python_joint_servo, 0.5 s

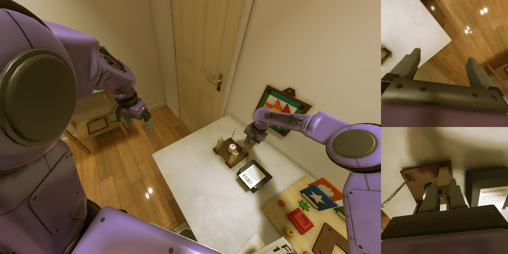R joints 114 5 22 65 -10 -63 -103, 618 -167 123, 1 0 -100, -62 -79 0, 23. L joints 170 -19 -24 121 44 -70 -16, 401 330 329, 0 0 -100, 0 100 0, 94. Torso joints 799. Base. Camera 126 24 714, 64 20 -74, 30 -95 0
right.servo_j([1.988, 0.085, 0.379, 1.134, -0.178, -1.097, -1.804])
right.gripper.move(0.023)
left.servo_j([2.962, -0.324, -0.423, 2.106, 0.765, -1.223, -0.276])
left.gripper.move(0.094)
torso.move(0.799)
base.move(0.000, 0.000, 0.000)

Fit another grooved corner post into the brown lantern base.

right.servo_j([1.988, 0.085, 0.378, 1.137, -0.180, -1.093, -1.805])
right.gripper.move(0.042)
